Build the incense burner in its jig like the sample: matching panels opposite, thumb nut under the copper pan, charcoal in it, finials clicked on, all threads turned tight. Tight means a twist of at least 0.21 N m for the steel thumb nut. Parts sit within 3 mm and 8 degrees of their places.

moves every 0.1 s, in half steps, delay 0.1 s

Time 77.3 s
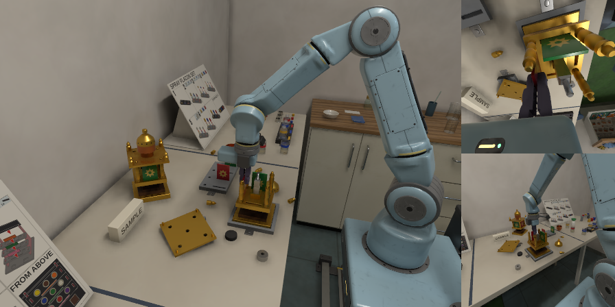C527 R515620436500600500596500473003e578517431

hold
R500502500
hold
hold
R500500502500500500510
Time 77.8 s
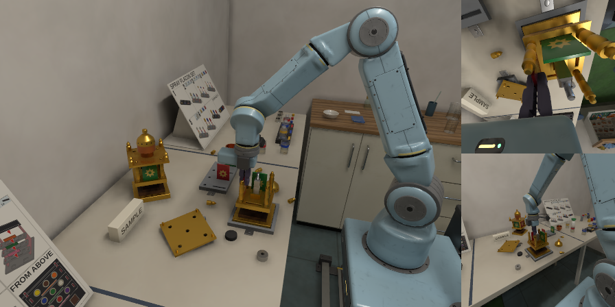C527 R515621436500600500596500473003e577518431

R500500500500500500505
R500500500
hold
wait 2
R502494500
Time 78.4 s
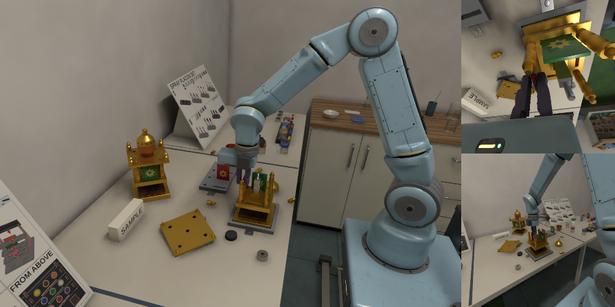C527 R515621436500600500596500473011e577518431

R502486500
R502466498
R502446500500502500500
R499440508502510500500
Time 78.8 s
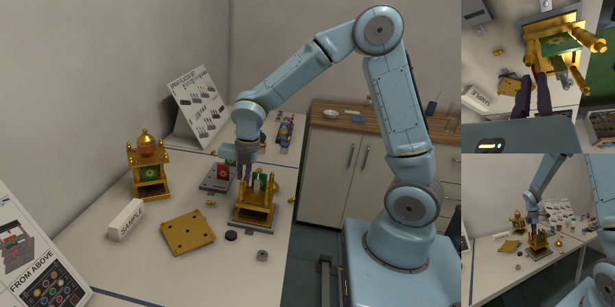C527 R515615436500600500596500473011e579516430

R491450519500522500500
R483478538500544500500
R476506557500562500500
R471528571500574500500
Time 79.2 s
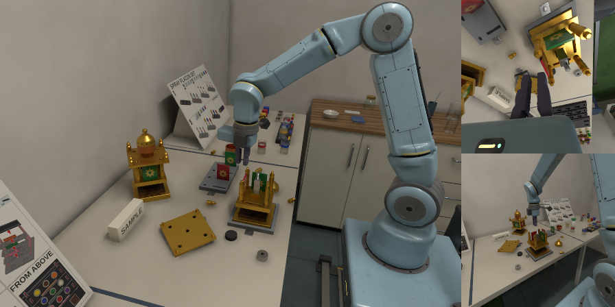C527 R513607442500600500587500450011e583515428

R468536576500584500503
R468538576500586500500
R468538574500584500500
R468538574502582500500
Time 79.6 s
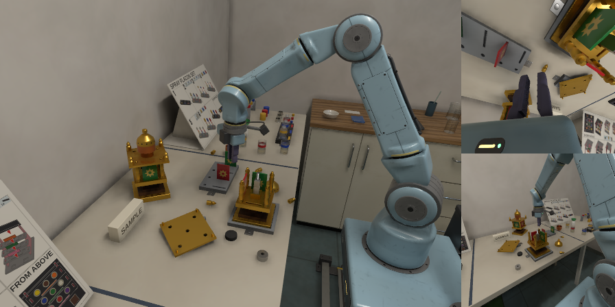C527 R506615458500600500541500409014e573521435

R470536575502582500500
R473536565500572500500
R479532550500556500500
R488524531502534500500
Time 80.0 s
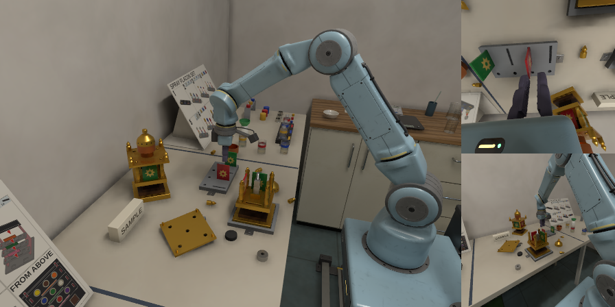C527 R499623473500600500485500401014e563529441

R494516515502516500500
hold
hold
R500500500
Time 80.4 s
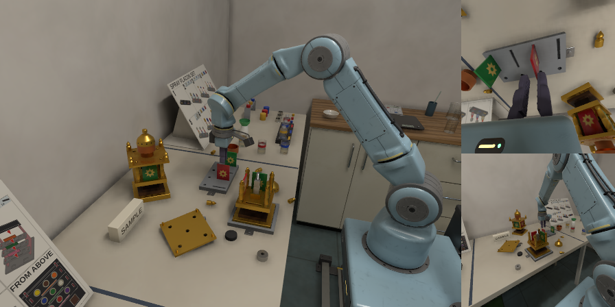C527 R498626476500600500474500404014e559532443

hold
R500502500
R500508500
R500518500
R500532500
R502538500500500500496e492514517
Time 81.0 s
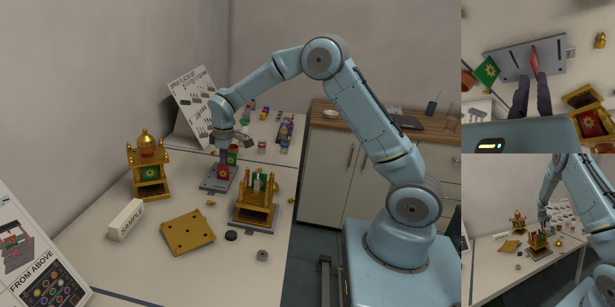C527 R498628476500600501474501403014e558533443

R502532502e494512515
R501522504500502500496
R500512502
R502504502
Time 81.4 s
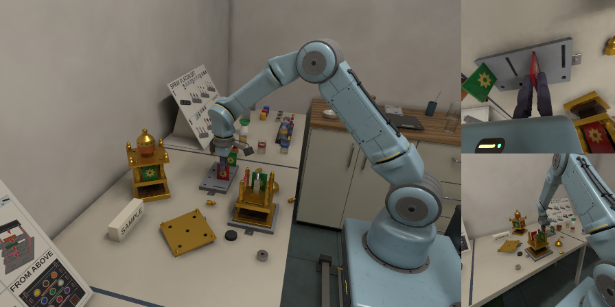C527 R498635477500600500474500404008e557536446

R502500502
hold
R500498500500498502492
hold
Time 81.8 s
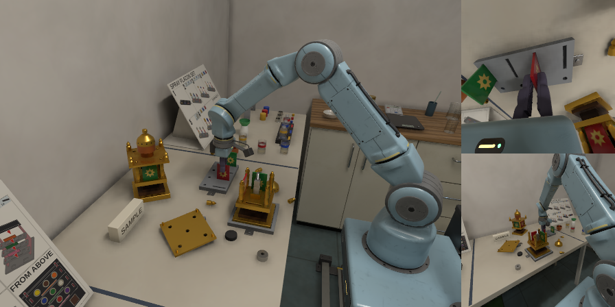C527 R498635477500600500473501404008e557536446

R500500500500500500500
hold
hold
hold
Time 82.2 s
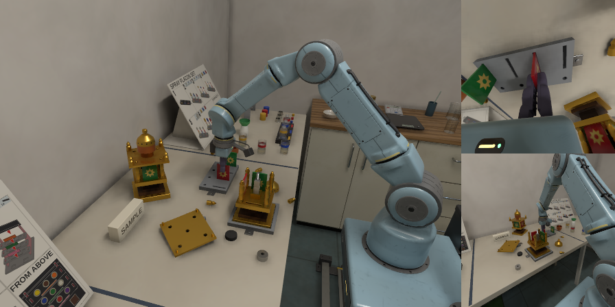C527 R498635477500600500474500403003e557536446

R500494500
R500486500
R500470500500502500500
R501454496500506500500
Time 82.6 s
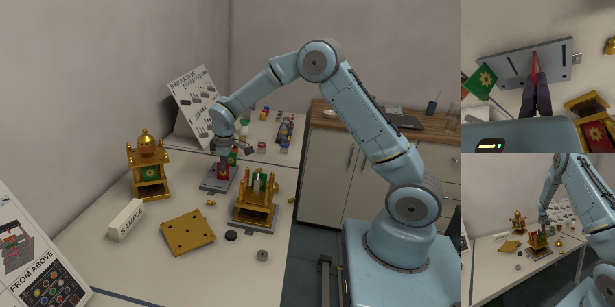C527 R499633477500600500474500404003e557535446

R505434491500516500500
R512418485500528500500
R517406478498540500500
R520400470498550500500
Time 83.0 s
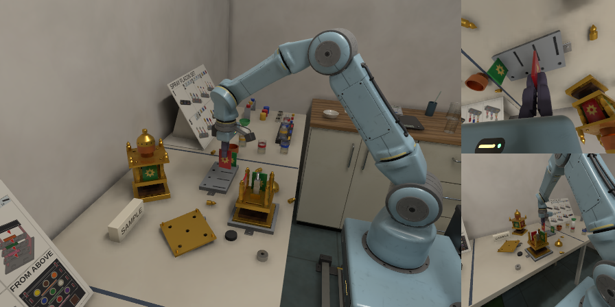C527 R500617475499600500458500409003e562529440

R522398469500556498500
R522398469500556498500
R523400467500556500500
R525408463500556500500
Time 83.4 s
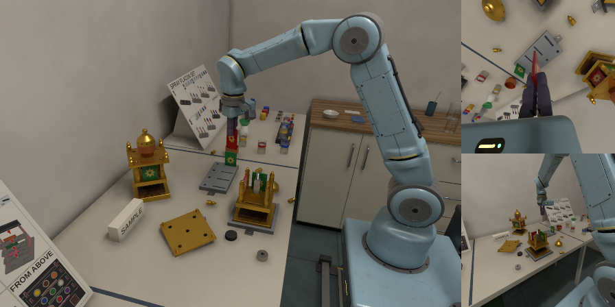C527 R505595468500600501425500434003e572520430

R535426452498556498500
R542448439498556498500
R552472426500558500500
R562490413500556500500
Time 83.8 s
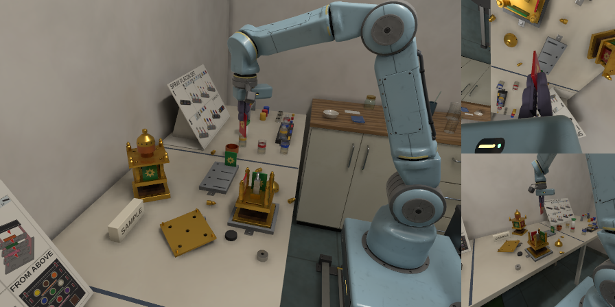C527 R513580456500600500404500471003e583513421

R564500410500556498500
R562504413500554498500
R550522428498544500500
R540542445498534500500
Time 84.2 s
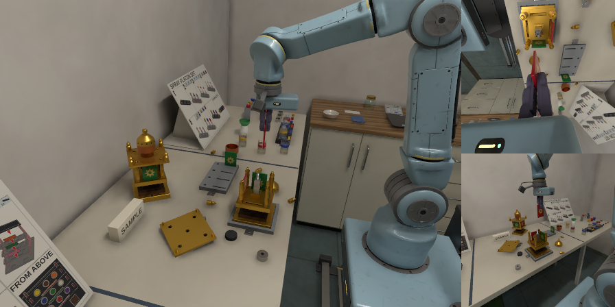C527 R527581437500600501401500512003e599508412

R523572467500522498500
R510592485500510500500
R503606494
R500602500500502500500
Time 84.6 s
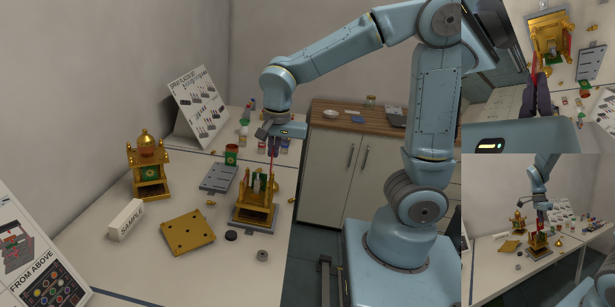C527 R531598431500600500403500526003e601507411

R500590500
R500570500
R502542500
R500520500
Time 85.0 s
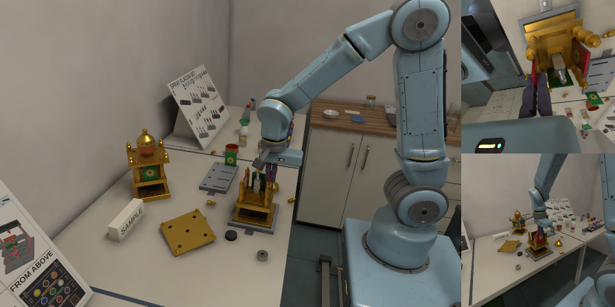C527 R532616431501600500404500527003e590510412

R500506500
hold
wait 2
R500502500
R500504500
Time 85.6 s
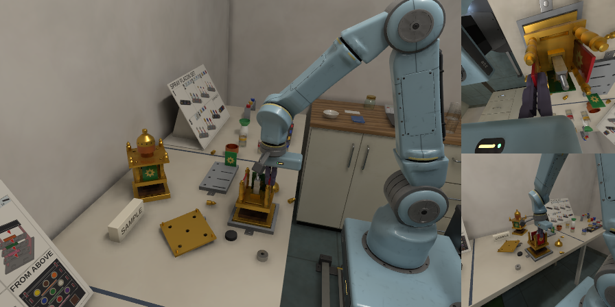C527 R532617431500600500404500527003e588510413

R500506500
R500508500
R500512500
R500512500
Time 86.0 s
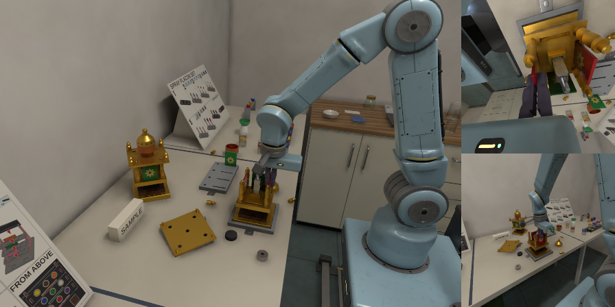C527 R532618431500600500404500527003e587511413

R500510500
R500508500
R500506500
hold
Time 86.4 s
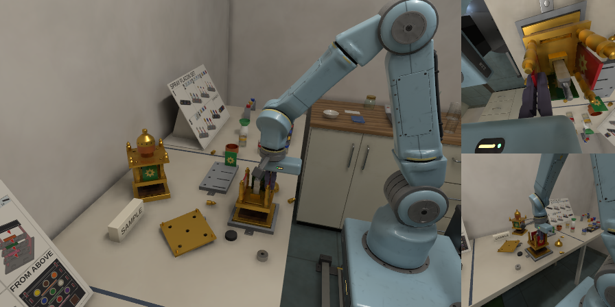C527 R532621431500600500404500527003e585511413

hold
R500500500500500500510
R500500500500500500505
hold
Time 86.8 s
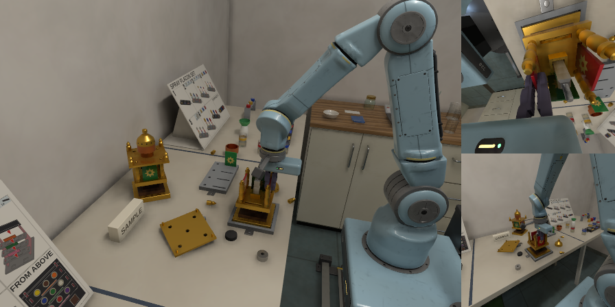C527 R532621431500600500404500527010e585511413

hold
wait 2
R498496500
R498488500
R498472502
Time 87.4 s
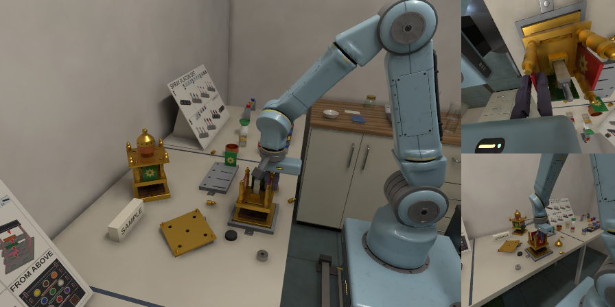C527 R531621431500600500404500527011e586511413

R498454502
R495444507500496500500
R492444517500488500500
R485464540500474500500
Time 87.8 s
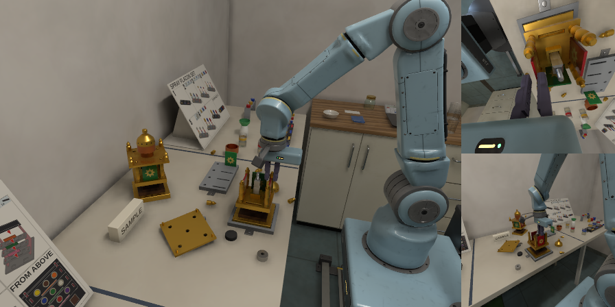C527 R531612432500600500403500526011e591510412

R478488562500460500500
R469510583500448500500
R466522592500440500500
R465528596500438500500
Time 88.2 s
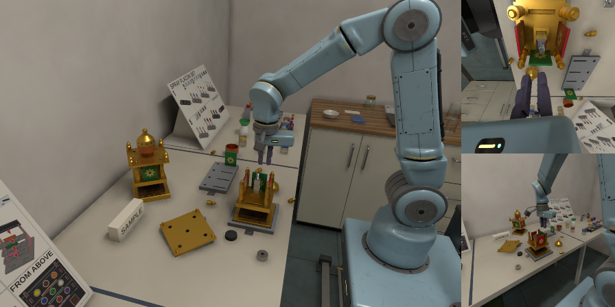C527 R526608445500600500400500497011e587511417

R465530596500436500503
R465528596500436500500
R463528598500436500500
R463528596500436502500
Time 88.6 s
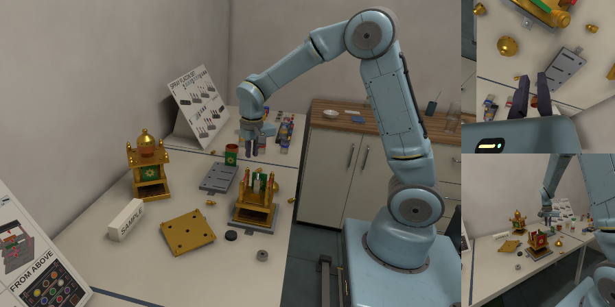C527 R518614466500600500413500451014e575518429

R463530598500436502500
R465528596502438502500
R466528590502440500500
R470526577500448500500
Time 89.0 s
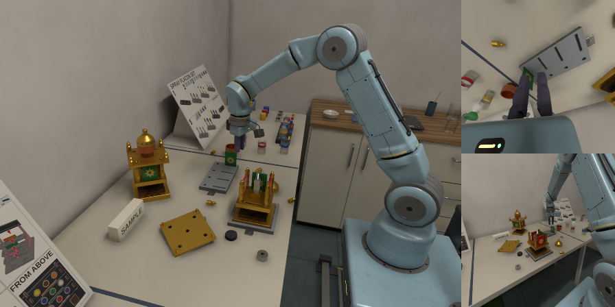C527 R510620487500600500445500416014e567528445

R476526561500460502500
R487518535502478502500
R494512513502490500500
hold
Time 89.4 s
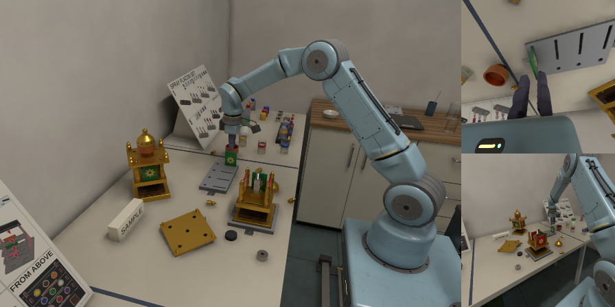C527 R505625500500600500472500404014e563537456

R500502502
R500500500
hold
R500502500
R500508500
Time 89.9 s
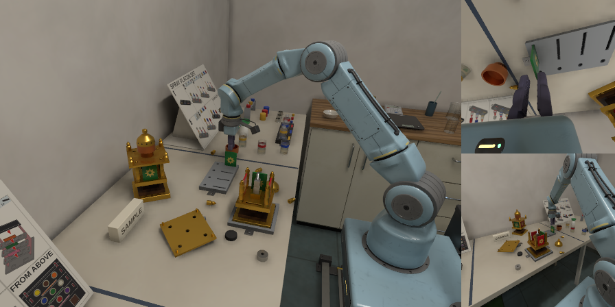C527 R505626500500600500474500403014e563538457

R500518500
R500530502
R500538502500502500496
R502534502
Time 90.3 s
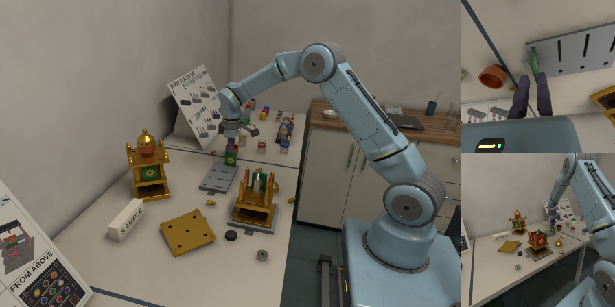C527 R505629500500600500474500403014e562539458

R502522502500500500495
R501510504
hold
R500500502
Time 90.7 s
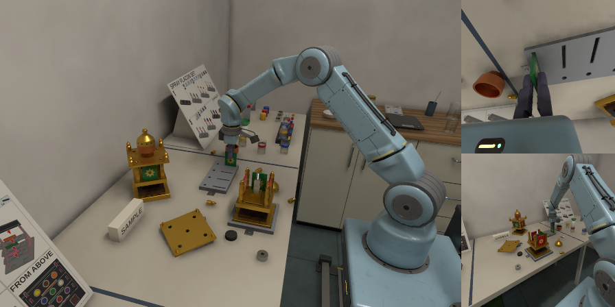C527 R505635501500600500473500404008e560541459

R500500502500500500492
hold
hold
hold
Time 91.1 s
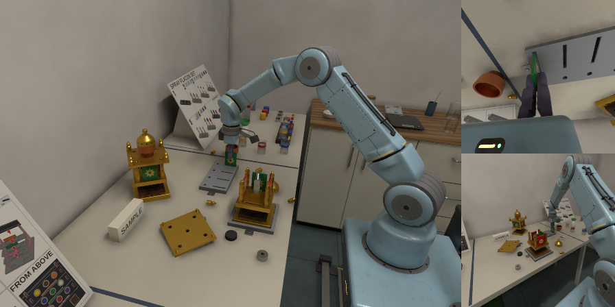C527 R505635501500600500473500404003e560542459

hold
hold
R500496500
R500486498
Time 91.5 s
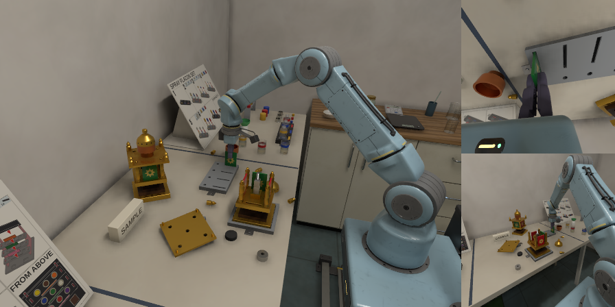C527 R505635501500600500473500404003e560542459

R500470498
R501452494
R504432482
R506420469
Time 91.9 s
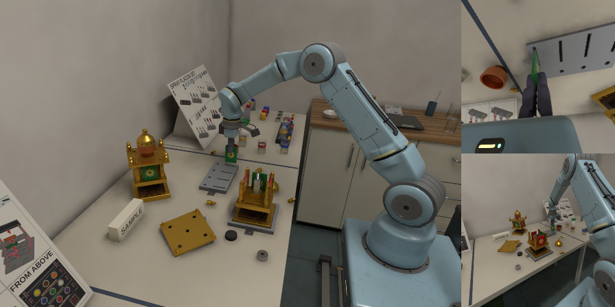C527 R505627500500600500473500404003e562539457

R508412455
R509408447
R512402441
R512406441
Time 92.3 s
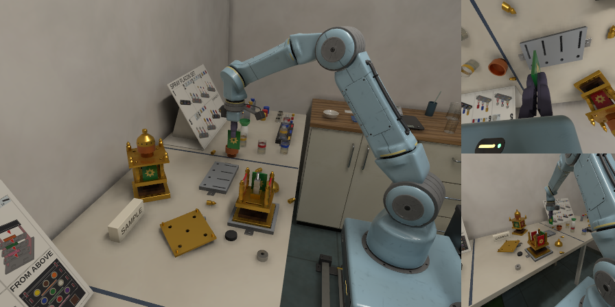C527 R507607490500600501473501404003e569528448

R512414437
R513426429
R515452415
R519474402
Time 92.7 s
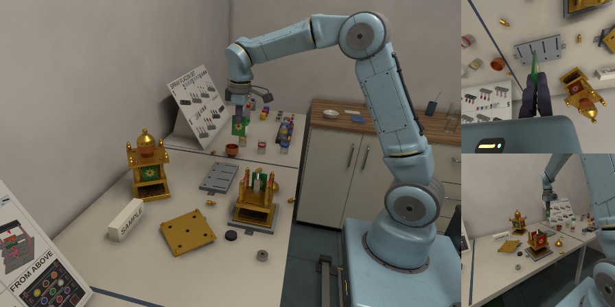C527 R510589475500600500473500404003e577519436

R520490394
R521496388
R521500388
R523500390
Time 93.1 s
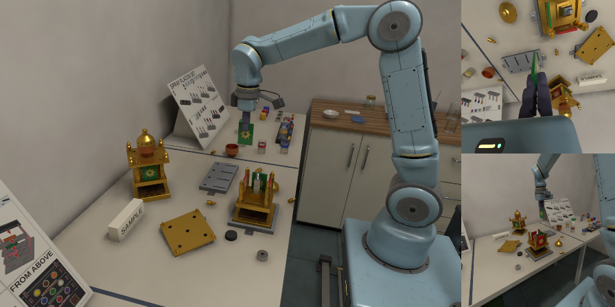C527 R515587452500600500473500404003e586512424

R520504394
R519512402
R514534423
R509558449
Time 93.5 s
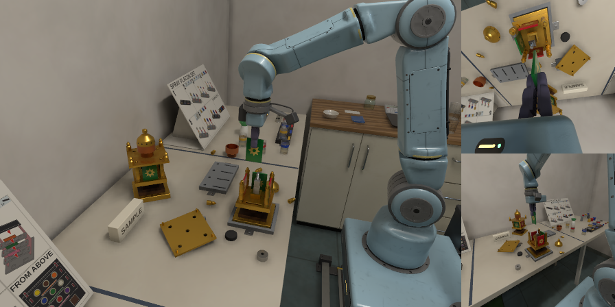C527 R520589429500600500473500404003e594509415

R503586474
R501598492
R500590500e457514523
R502574500
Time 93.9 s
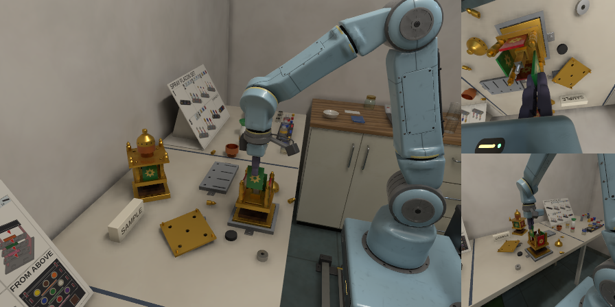C527 R520608424501600500473500404003e588511416

R502544502500502502500
R500522500
R500508500500500500500
R500502500
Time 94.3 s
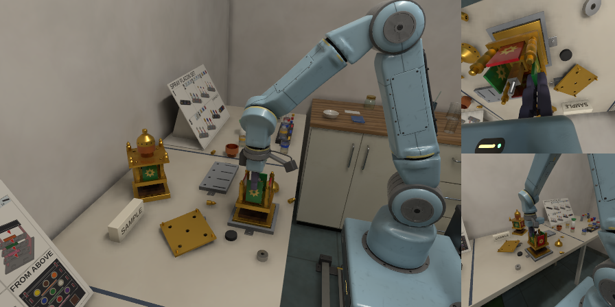C527 R521617425500600500473500404003e583513419

hold
hold
R500500500
R500504500
R500506500
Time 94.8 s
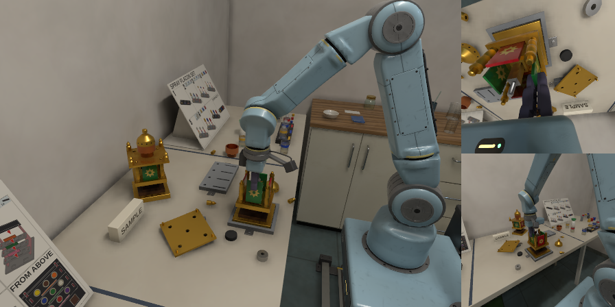C527 R521617425500600500473500404003e582513419

R500510500
R500512498
R500510498
R500510500
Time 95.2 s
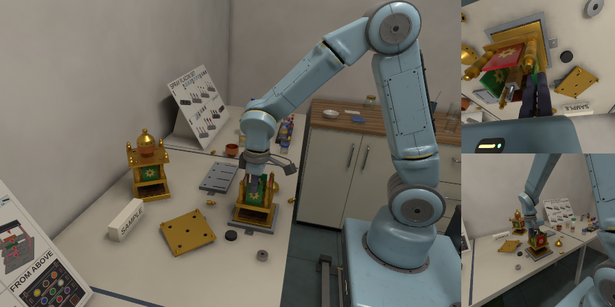C527 R521619424500600500473500404003e581513419

R500508500
hold
hold
hold
R500500500500500500510
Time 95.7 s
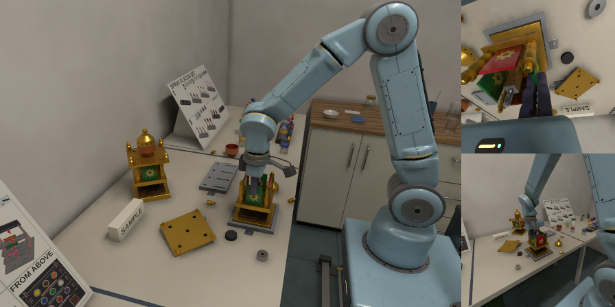C527 R521621424500600500473500404003e580514420

R500500500500500500505
hold
hold
hold
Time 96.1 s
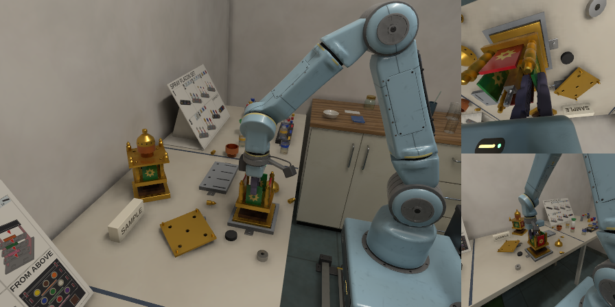C527 R521621424500600500473500404011e580514419

hold
R500496498
R500488498
R500472498
R498456498
R492446499
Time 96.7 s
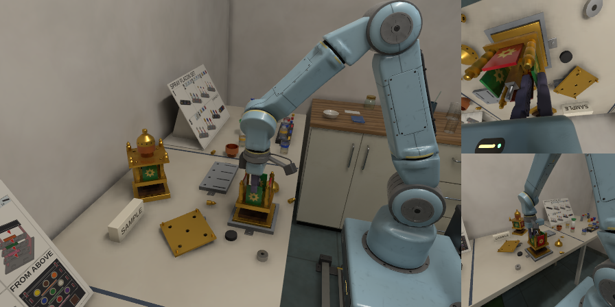C527 R521618424500600500473500404011e582513419

R484448500502500498500
R464468501504500499500
R441492500506500499504
R417512501506500497500
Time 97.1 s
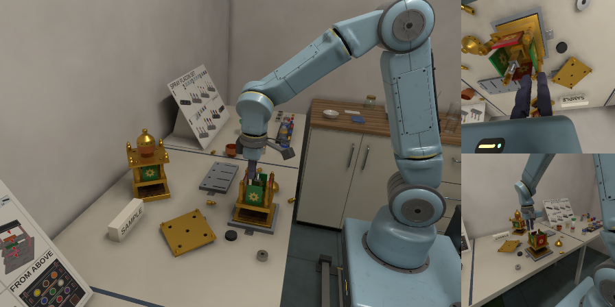C527 R517607424500600501473501404011e584512417

R405524502508500497504
R407536500510500497500
R415548501510500499500
R425564502510500499500
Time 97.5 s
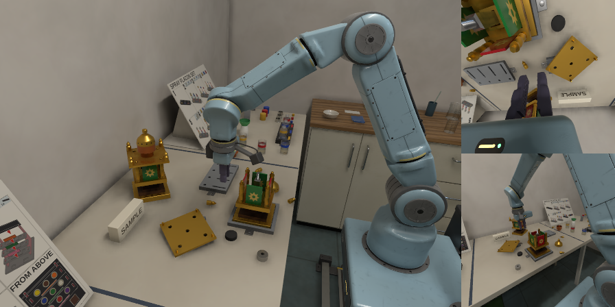C527 R498612424503600508473508404016e567520419

R435574502510500499500
R450570499508500499503
R464556501506500499500
R480538501
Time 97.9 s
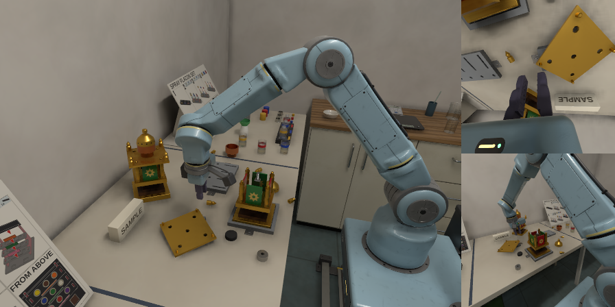C527 R483626424504599515473515405019e550532417

R490522501
R498508500
hold
R500500500
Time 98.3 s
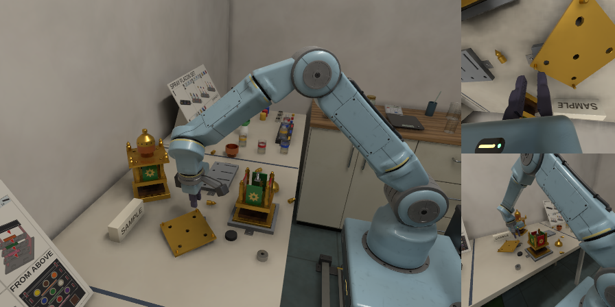C527 R480632424505599516473517405019e546536417

hold
R500500500
R500508500
R500518500
R502528502
